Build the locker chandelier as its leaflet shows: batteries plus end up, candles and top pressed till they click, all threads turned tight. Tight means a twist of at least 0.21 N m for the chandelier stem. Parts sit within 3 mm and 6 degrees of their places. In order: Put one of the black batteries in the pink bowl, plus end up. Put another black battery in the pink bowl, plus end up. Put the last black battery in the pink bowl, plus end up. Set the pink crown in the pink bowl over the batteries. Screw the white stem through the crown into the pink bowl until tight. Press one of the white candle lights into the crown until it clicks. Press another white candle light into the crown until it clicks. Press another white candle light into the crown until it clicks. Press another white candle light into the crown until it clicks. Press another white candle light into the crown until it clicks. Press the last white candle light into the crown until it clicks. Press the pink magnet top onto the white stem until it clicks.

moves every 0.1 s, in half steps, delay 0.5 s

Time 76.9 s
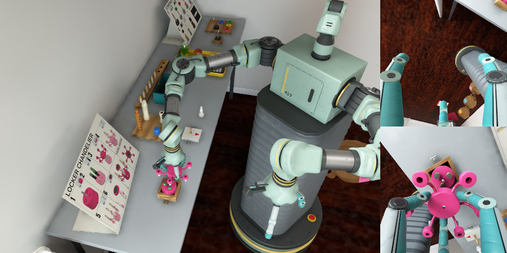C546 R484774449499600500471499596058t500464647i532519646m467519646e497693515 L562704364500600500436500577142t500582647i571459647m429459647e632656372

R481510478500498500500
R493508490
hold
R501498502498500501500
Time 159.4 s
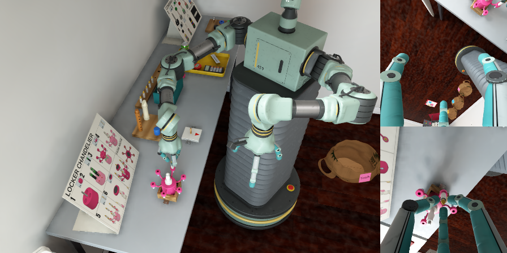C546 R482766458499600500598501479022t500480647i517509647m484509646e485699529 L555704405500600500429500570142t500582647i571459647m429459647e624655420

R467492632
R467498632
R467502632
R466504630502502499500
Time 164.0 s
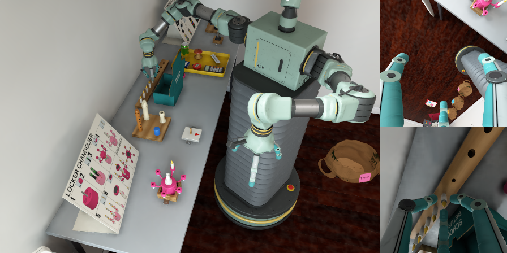C546 R444790630500600500596500473029t500477647i519511647m480511647e498689648 L554704405500600500428500570142t500582647i571459647m429459647e623656420

hold
hold
R505496497
R504496495
R505496497
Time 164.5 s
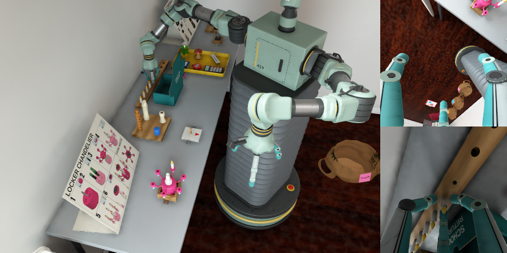C546 R444794630500600500596500473029t500477647i519511647m480511647e496690646 L555704405500600500428500570142t500582647i571459647m429459647e623656420

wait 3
Rt500505500i496497500m504498500
hold
Rt500505500i496497500m504498500
Rt500505500i495497500m504497500
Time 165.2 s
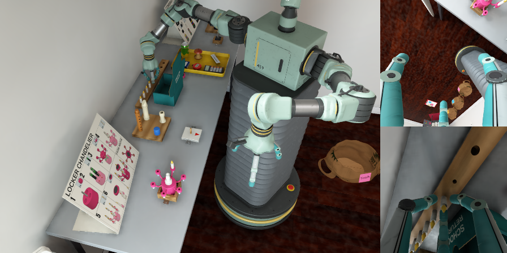C546 R444794630500600500596500473029t500477647i519511647m480511647e497690647 L554704405500600500428500570142t500582647i571459647m429459647e623656420

Rt500505500i495498500m504497500
Rt500505500i495498500m504497500
Rt500505500i495497500m505498500
Rt500501500i499499500m505498500
Rt500502499i498498499m501500499
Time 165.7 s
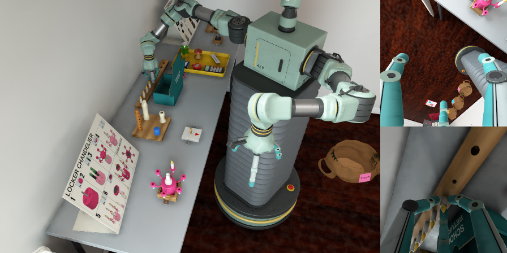C546 R444794630500600500596500473020t500483647i516509647m484509647e497690647 L554704405500600500428500570142t500582647i571459647m429459647e623656420

Rt500505497i494496496m504497497
Rt500507497i491495495m506496496
Rm507496496
hold
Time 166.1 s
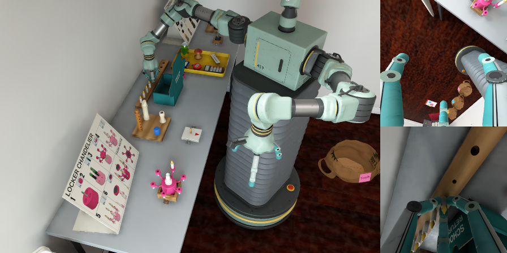C546 R444794630500600500596500473010t500488647i511507648m488507647e497690647 L554704405500600500428500570142t500582647i571459647m429459647e623656420

hold
R504490498
R504480498
R504462498
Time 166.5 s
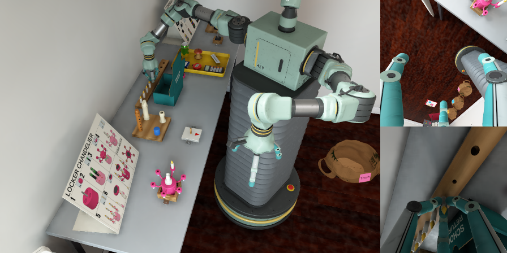C546 R444794630500600500596500473009t500488647i511507647m489506646e497690647 L554704406500600500428500570142t500582647i571459647m429459647e623656420

R505442493
R510426476e528494521
R517416452
R521418425
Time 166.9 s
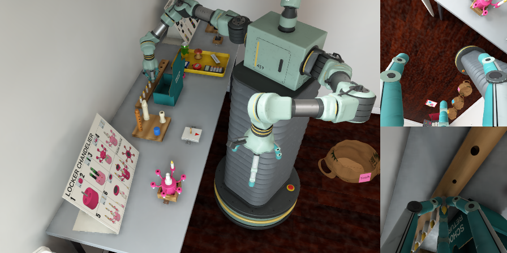C546 R444793630500600500596500473009t500488647i511507647m489506646e497690647 L554704406500600500428500570142t500582647i571459647m429459647e623656420

R524426402t500507496i491493495m508496496
R524438385t500508496i490493494m509495495
R525450375
R523456371t500507497i491494495m508496496
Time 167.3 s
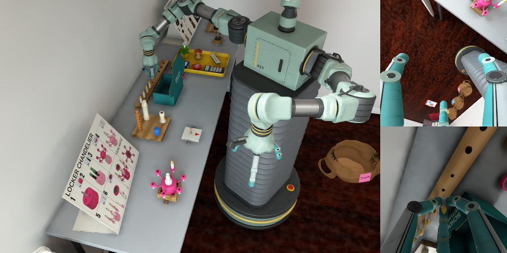C546 R445782626500600500596500473008t500488647i511507647m489506646e502688651 L555704406500600500428500570142t500582647i571459647m429459647e623656420

R525462370t500505497i493494496m506497497
R525466370
R527470369
R527470369i493495496
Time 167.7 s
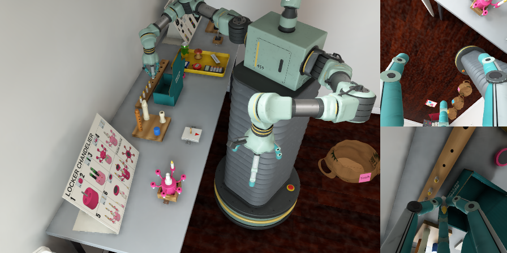C546 R449771607500600500596500473008t500489646i511507647m489506646e500687650 L555704405500600500428500570142t500582647i571459647m429459647e623656420

R526472368
R528472367e437504409
R530474367e438502399
R533474368e443498395
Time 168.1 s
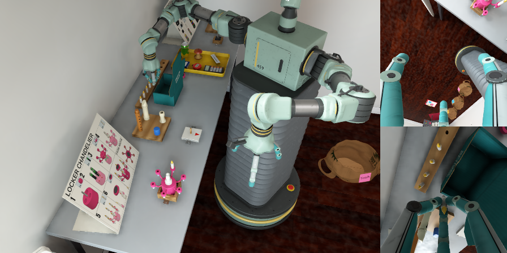C546 R452765588500600500596500473008t500488646i511506647m489506646e494688644 L554704405500600500428500570142t500582647i571459647m429459647e623656420

R535478372e449500393
R538478373e454500386
R542476372e460498385
R547478372
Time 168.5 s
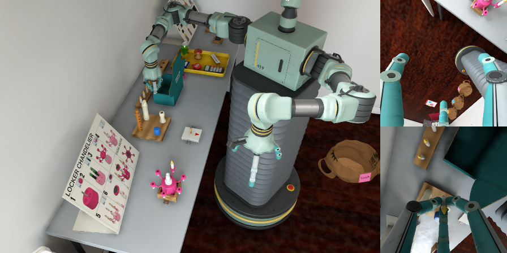C546 R456761564500600500596500473008t500488646i511506647m489506646e483690631 L554704405500600500428500570142t500582647i571459647m429459647e623656420

R551480372
R555484375
R556488376
R556492376
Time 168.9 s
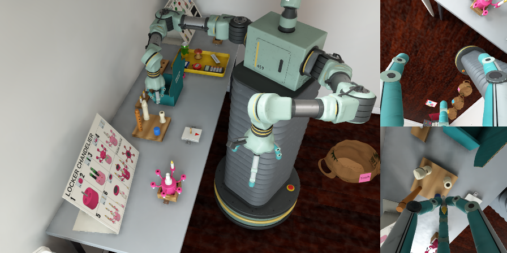C546 R463757539500600501596500473008t500488646i511506647m489506646e473690608 L554704405500600500428500570142t500582647i571459647m429459647e623655420

R556498376497498499500
R552502374
R548506374
R545508373
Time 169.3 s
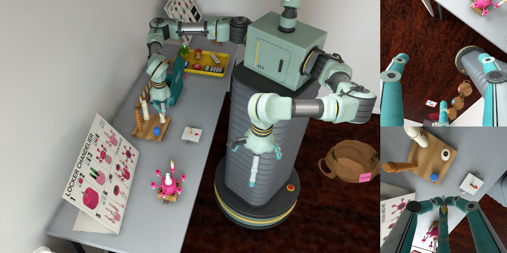C546 R470755519500600501596500473008t500488646i511506647m489506646e469690592 L555704405500600500428500570142t500582647i571459647m429459647e623655420

R545512373
R543516374
R540518373t500507497i491494495m507496496
R537522375i490494495m508495496
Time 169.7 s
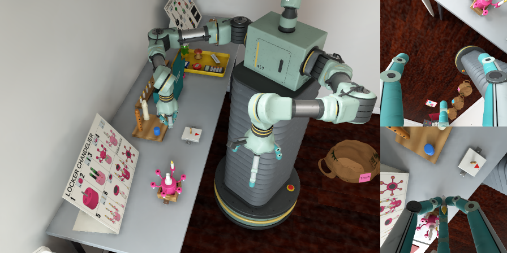C546 R480755494500600500597500474008t500488646i511506647m489506646e470691564 L555704405500600500428500570142t500582647i571459647m429459647e623655420

R535526381t500508496i489493494m509495495
R531532394
R526536413i490493494
R517536436
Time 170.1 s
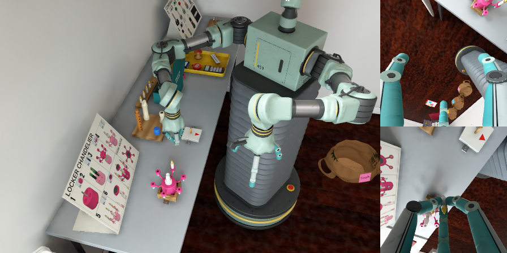C546 R486758474501600500597499474008t500488646i511506647m489506646e475693547 L555704405500600500428500570142t500582647i571459647m429459647e624655420

R511534462
R504526482t500507497i491494495m508496496
R501516497t500506498i493495496m506497497
hold
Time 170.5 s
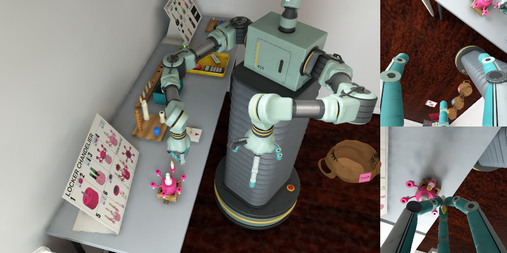C546 R492763453501600500597499474008t500488646i510506647m489506646e487696526 L555704405500600500428500570142t500582647i571459647m429459647e624655420

hold
R502496504
hold
hold
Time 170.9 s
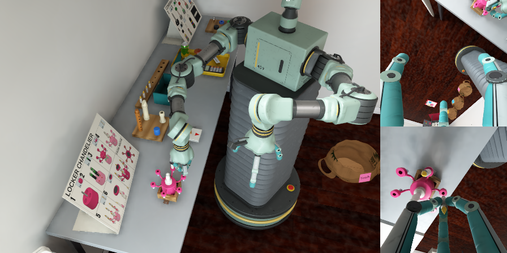C546 R494769446501600500596499474008t500488646i510506647m489506646e496700516 L555704405500600500428500570142t500582647i571459647m429459647e624655420

R500496504501500502500
R499496507
hold
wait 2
R500498504
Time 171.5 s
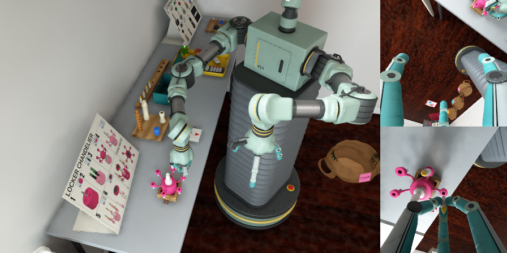C546 R494769445500600500597500474008t500488647i511507647m489506646e496700516 L555704405500600500428500570142t500582647i571459647m429459647e624655420

R501500506
R500506509
R500510509
R499512507
R500510504
R502508504
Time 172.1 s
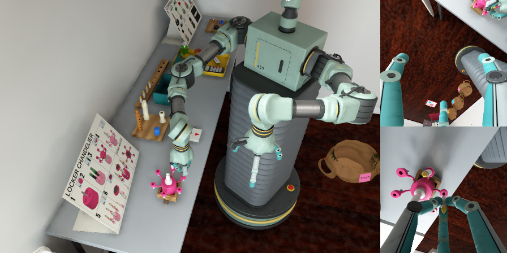C546 R493769446500600500597500474008t500488647i511507647m489506646e496700516 L555704405500600500428500570142t500582647i571459647m429459647e624655420

R502506504
R505506504
R505506504
R505508504
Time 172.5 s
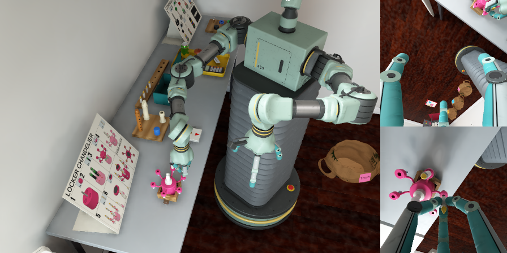C546 R493771446500600500597500474008t500488647i511507647m489506646e496701517 L555704405500600500428500570142t500582647i571459647m429459647e624655420

R503506505
Rt500507496i492493495m507497497
Rt500508496i491493495m508496497
Ri490492494m509496496
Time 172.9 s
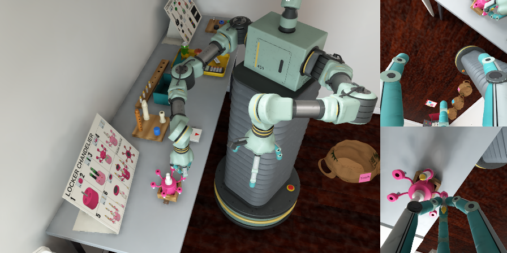C546 R494773446500600500597500474008t500488647i510507647m489506646e496702517 L555704405500600500428500570142t500582647i571459647m429459647e624655420

hold
hold
hold
R499504507
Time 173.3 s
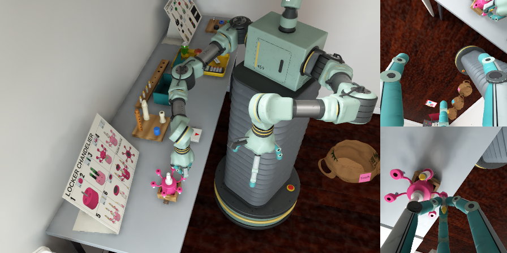C546 R494773446500600500597500474008t500489646i511506647m489506646e496703517 L555704405500600500428500570142t500582647i571459647m429459647e624655420

R499508507
R499510507
R500514504
R500516504
hold
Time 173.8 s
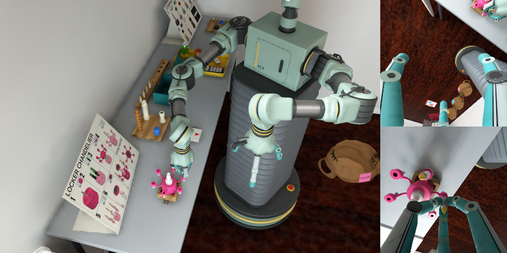C546 R494773446500600500597500474008t500489646i511506647m489506646e496703517 L555704405500600500428500570142t500582647i571459647m429459647e623655420

hold
hold
hold
hold
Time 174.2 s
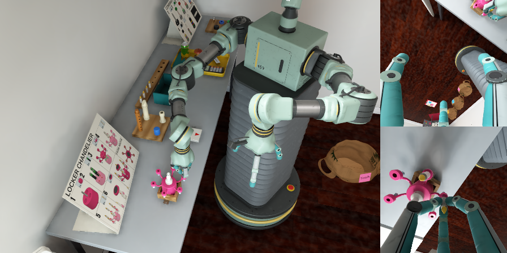C546 R494774447499600500597500474008t500489646i511506646m490506646e496703517 L555704405500600500428500570142t500582647i571459647m429459647e623655420

R498502505t500505498i493495497m505497498
R497496504t500501499i498499499m501499499
R496484505t500499500i501500500m499500500
R497470504t500498500i502501500m498501500
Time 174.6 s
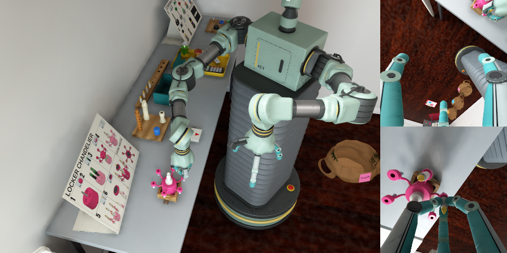C546 R494775446500600500597500474008t500489646i511506646m490506646e496704517 L555704405500600500429500570142t500582647i571459647m429459647e623655420

R498448505499500498500t500497500i503502500m497502500
R501428511t500495500i504503500m496503500
R491416534t500491500i507504500m494504500
R482414562
R469428594
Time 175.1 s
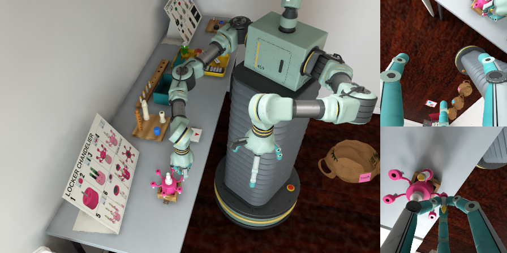C546 R493774447500600500597500474012t500486647i512507647m488506646e496703517 L555704405500600500428500570142t500582647i571459647m429459647e623655420

R463448616
R458470628
R458482632
R458492632m499501501
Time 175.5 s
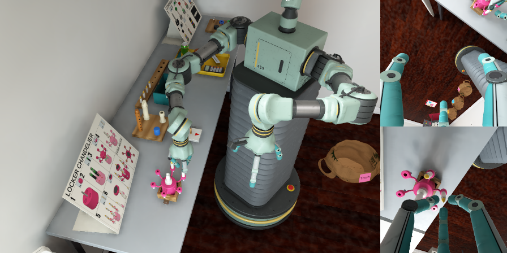C546 R492761451500600500597500474026t500478647i518511647m482510646e490695522 L555704405500600500428500570142t500582647i571459647m429459647e624655420

R458498632502502499500
R458502632m499501500
R458504632
R457506630
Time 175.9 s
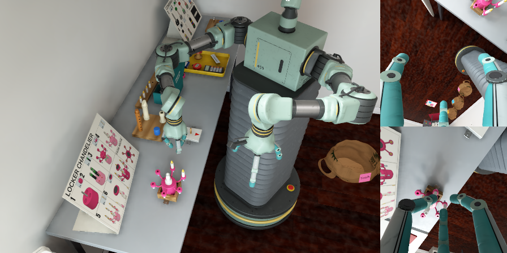C546 R486754468500600499597500474029t500477647i520511647m481511646e480691536 L555704405500600500429500570142t500582647i571459647m429459647e624655420

R455506631
R454504630
R454502630
R456502629
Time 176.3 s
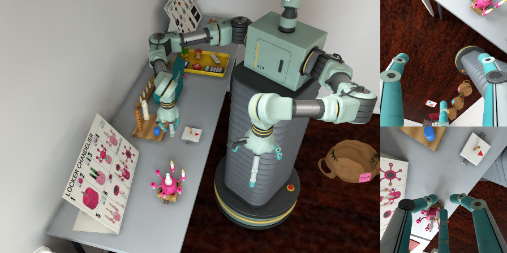C546 R478754494500600499596500473030t500477647i520511647m480511647e470690565 L555704405500600500428500570142t500582647i571459647m429459647e624655420

R456502629
R459508629
R461514628
R463520629
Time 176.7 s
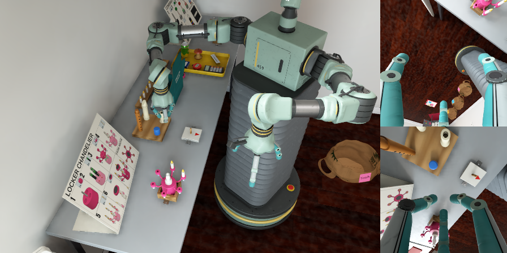C546 R471755514500600500596500473030t500477647i520511647m480512647e468690582 L555704405500600500428500570142t500582647i571459647m429459647e624655420

R464522631
R466524630
R466526630
R468528629
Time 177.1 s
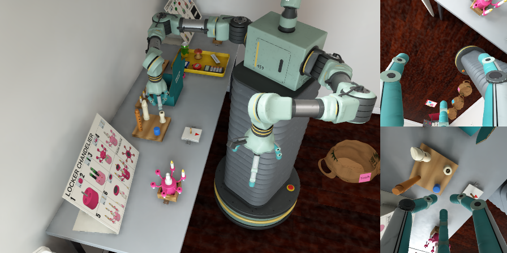C546 R463757536500600500596499473030t500477647i520511647m480512647e471690604 L555704405500600500428500570142t500582647i571459647m429459647e623655420

R468528629
R468528629
R467528627
R467528627
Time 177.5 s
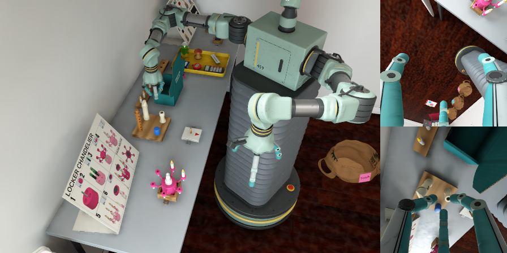C546 R456761559501600500596499473030t500477647i520511647m480512647e479690623 L555704405500600500428500570142t500582647i571459647m429459647e623655420

R469530626
R471530623
R473532617
R476528602e514502513
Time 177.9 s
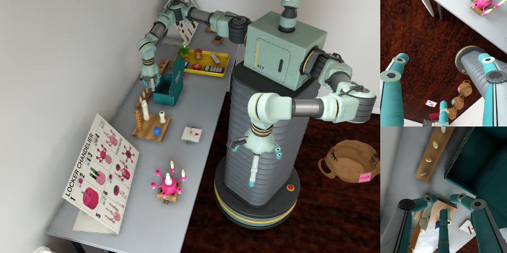C546 R450767582501600500596499473030t500477647i520511647m480512647e488689637 L554704406500600500428500570142t500582647i571459647m429459647e623656420

R480526584501502502500e508508507 Le496504500
R485522560
R490518540
hold
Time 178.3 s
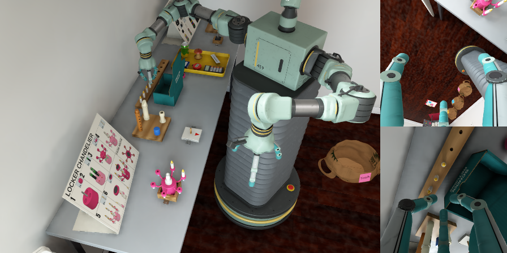C546 R445772604501600500596499473030t500477647i520511647m480512647e495688645 L554704406500600500428500570142t500582647i571459647m429459647e623656420

R502504508
hold
hold
hold
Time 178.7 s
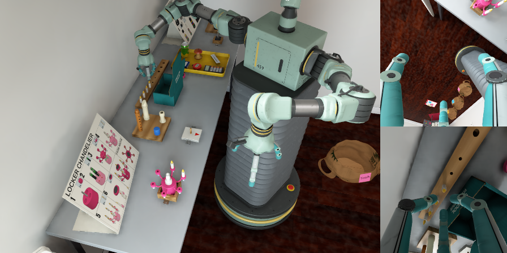C546 R440778619500600500596500472030t500477647i520511647m480512647e497688647 L554704406500600500428500570142t500582647i571459647m429459647e623656420

hold
R503498496
R504498495
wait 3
R503504501
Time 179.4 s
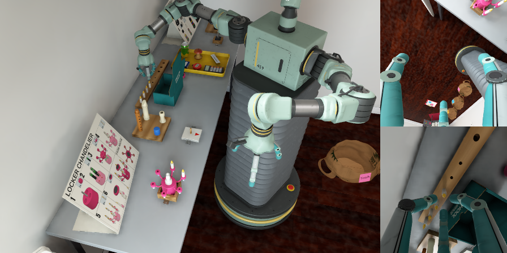C546 R440779620500600500596500472030t500477647i520511647m480512647e497688647 L555704405500600500428500570142t500582647i571459647m429459647e623656420

R503516501
R504532500500498500500
R504546500
R504552500
R503552501
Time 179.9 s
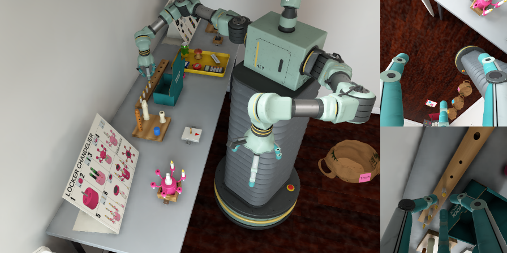C546 R440779619500600500596500472030t500477647i520511647m480512647e497688647 L554704405500600500428500570142t500582647i571459647m429459647e623656420

R503540501
R503528501
R504514500
hold
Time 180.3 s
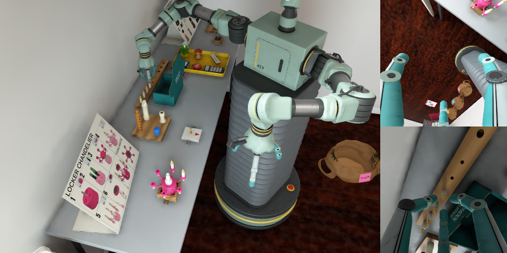C546 R441786619501600500596500473030t500477647i520511647m480512647e495690645 L554704405500600500428500570142t500582647i571459647m429459647e623656420

hold
hold
Rt500505500i495497500m503498500
Rm504498500
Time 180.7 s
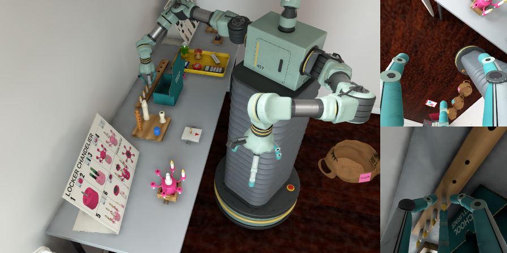C546 R441792619501600500596500473030t500477647i520511647m480512647e492691642 L554704405500600500428500570142t500582647i571459647m429459647e623656420

Rt500505500i495497500m504498500
Rt500505500i494497499m504497500
Rt500505500i495497500m504497500
Rt500505500i495497500m504497500
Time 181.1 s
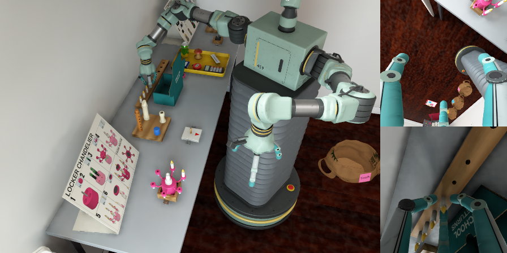C546 R441794619500600500596500473030t500477647i520511647m480512647e492691642 L555704405500600500428500570142t500582647i571459647m429459647e623656420

Rt500505500i495497500m505498500
Rt500505500i495497500m505498500
Rt500502499i497498498m503499499
Rt500505497i492495495m506496496
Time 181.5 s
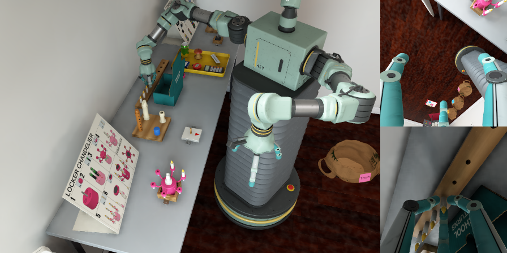C546 R441794619500600500596500473017t500484647i513508647m485509647e492691642 L554704405500600500428500570142t500582647i571459647m429459647e623656420

Rt500508495i489493492m510494493
Ri489494493
hold
Rt500506497i492496496m508496496
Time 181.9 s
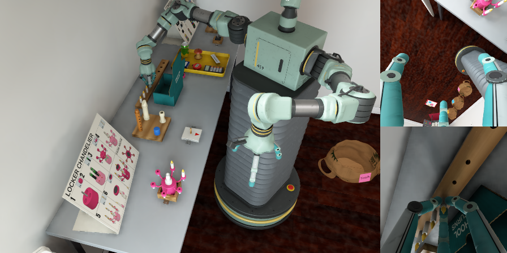C546 R441793619500600500596500473009t500488648i510506648m488507648e492691642 L555704405500600500428500570142t500582647i571459647m429459647e623656420

R503494501t500505498i493496497m506497497
R503486501
R502474499i493496496m506496497
R503454496
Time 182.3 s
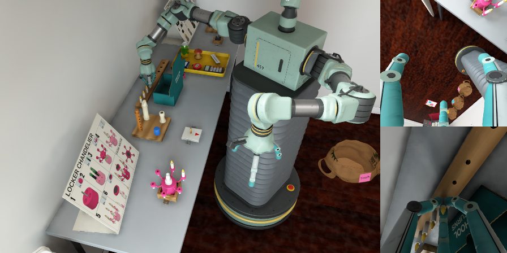C546 R441794619500600500596500473008t500488647i509505647m488506646e492691642 L554704406500600500428500570142t500582647i571459647m429459647e623656420

R506440490498498501500
R512426473498496501500
R518422449500492500500
R523424421500490500500
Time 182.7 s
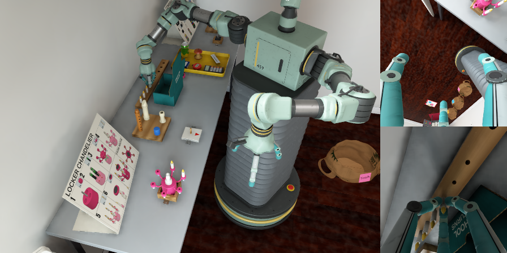C546 R441792619500600500596500473008t500488647i510506647m488507646e493691643 L554704405500600500428500570142t500582647i571459647m429459647e623656420

R526432402500488500500
R528444389500488500500t500507497i492495496m508496496
R528452384500488500500t500506497i493496496m507496497
R529458382500488500500
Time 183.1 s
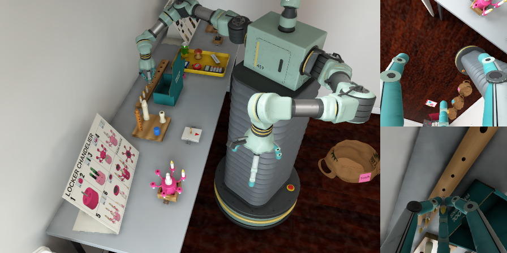C546 R442781615500600499597500475008t500488647i510506647m488506646e496688647 L555704406500600500428500570142t500582647i571459647m429459647e623656420

R529460382500488500500t500505497
R531462381500488500500
R531462381499490498500
R530462379499488498500e446502427
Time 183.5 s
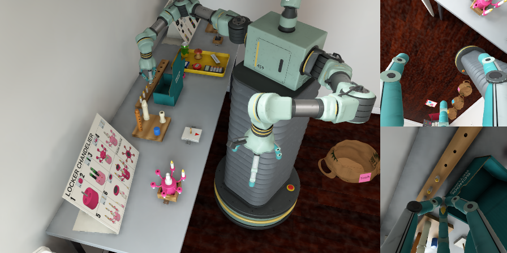C546 R446771597500600500598500482008t500488647i510506647m488507646e494688644 L554704405500600500428500570142t500582647i571459647m429459647e623656420

R530464379499488498500e446500418
R530468379500488500500e447494411
R530474379500488500500e450498404
R530484379500488500500
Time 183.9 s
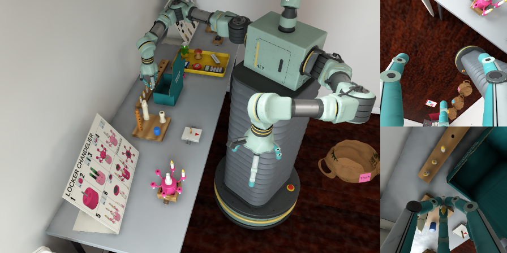C546 R451764576500600500599500489008t500488646i510506647m488506647e487690635 L554704405500600500428500570142t500582647i571459647m429459647e623656420

R530496379500488500500
R528512384500490500500
R526524393498490501500
R520532412498492501500
